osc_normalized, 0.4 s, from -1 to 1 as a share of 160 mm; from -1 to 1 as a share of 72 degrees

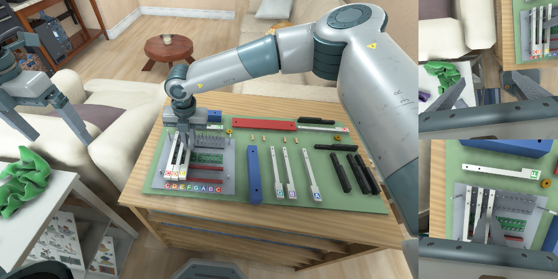R 533 116 55, 0 0 -100, 1 -100 0, 12. L 395 400 236, 0 0 -100, 0 -100 0, 128. Base. Camera 131 10 587, 64 6 -77, 9 -100 0

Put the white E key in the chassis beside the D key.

[0.001, 0.001, -0.027, 0.000, 0.000, 0.000, 0.86, 0.000, 0.000, 0.000, 0.000, 0.000, 0.000, -1.00, 0.000, 0.000, 0.000]
